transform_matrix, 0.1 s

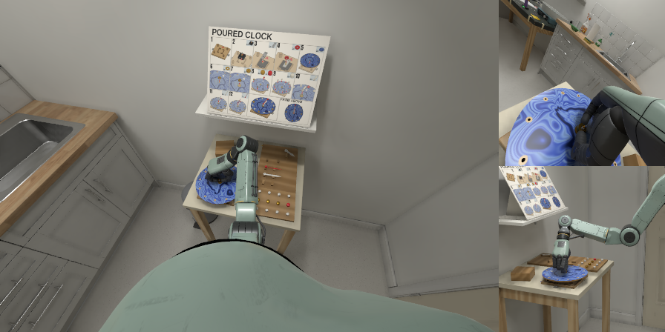R 623 -34 43, 2 5 -100, 29 95 5, 6, tips 22 37 128, 24 71 130, 8 52 86, -13 48 77. Base. Head -17 53. Camera 101 -22 822, 58 -18 -80, -30 -96 0
matrix: -0.956 0.292 0.016 0.623 0.293 0.955 0.050 -0.034 -0.001 0.052 -0.999 0.043; gripper: 0.006; thumb: 0.022 0.037 0.128; index: 0.024 0.071 0.130; middle: 0.008 0.052 0.086; ring: -0.013 0.048 0.077
base: 0.000 0.000 0.000
head: -0.300 0.920

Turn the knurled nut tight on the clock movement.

matrix: -0.910 0.414 0.023 0.623 0.415 0.909 0.047 -0.035 -0.001 0.052 -0.999 0.043; gripper: 0.000; thumb: 0.023 0.043 0.126; index: 0.025 0.065 0.128; middle: 0.008 0.052 0.082; ring: -0.013 0.048 0.073
head: -0.298 0.920
